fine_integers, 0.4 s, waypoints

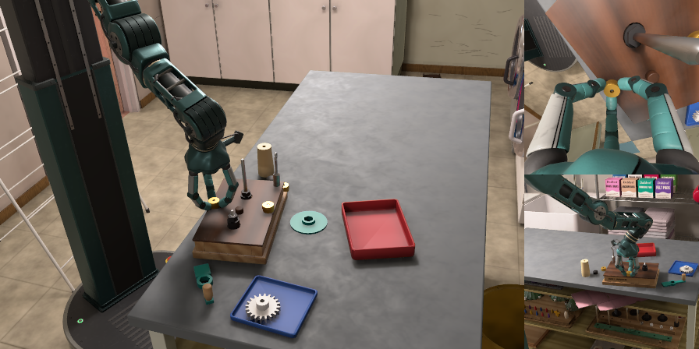R 508 -35 67, 0 1 -100, 85 -52 0, 21, tips 0 -18 152, 17 10 152, -16 9 151. Base. Camera 1317 -667 747, -61 60 -52, 73 68 -7
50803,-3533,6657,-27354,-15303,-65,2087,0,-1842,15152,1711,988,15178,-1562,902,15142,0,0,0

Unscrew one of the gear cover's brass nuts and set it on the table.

50825,-3451,6683,-17684,-25997,-72,623,0,-923,14752,418,250,14550,-438,246,14609,-7,0,1
